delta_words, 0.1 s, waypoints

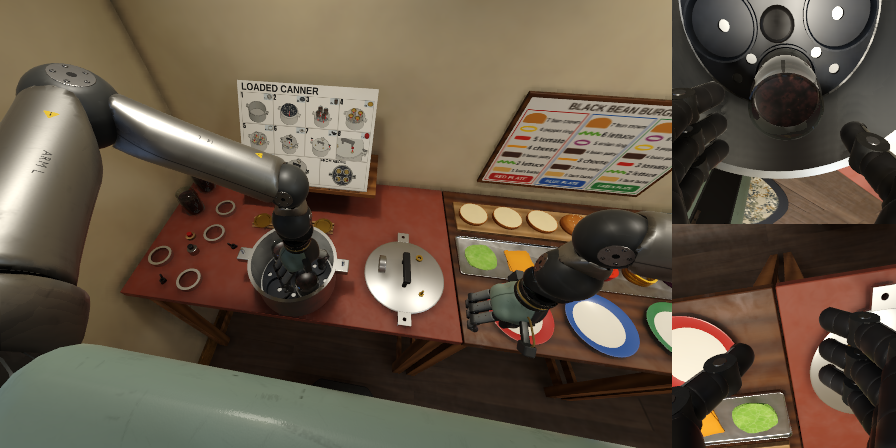R 340 585 174, 0 100 1, -98 -1 22, 45, tips 0 -30 145, 23 32 147, 0 32 147, -23 33 147. L -84 626 308, 0 100 0, 88 0 47, 80, tips 0 50 145, 23 -48 147, 0 -48 147, -23 -48 147. Base. Camera 1594, 0 80 60, 100 0 0

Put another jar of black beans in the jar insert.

R right 0 close 1t500500500i500500500m500500499r500501500 L left 9 up 15 ccw 26 open 1t500500500i500499500m500499500r500500500 B501500500
